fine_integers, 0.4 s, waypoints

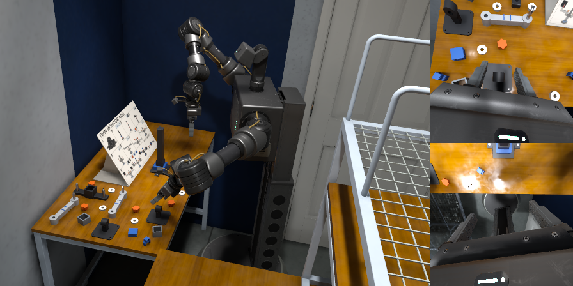R 330 -80 1082, 0 0 -100, 0 -100 0, 110. L 471 253 908, 59 -19 -78, -37 -93 -6, 56. Base. Camera 362 1650 2013, -8 -86 -50, -100 5 7
33025,-8014,108240,-31403,-1,15,11000,47092,25315,90847,28421,-5781,10058,5574,0,0,0

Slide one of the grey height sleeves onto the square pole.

32997,-8009,108227,-31412,-2,9,11000,46084,35822,88101,28361,988,14436,5574,-1,0,-1
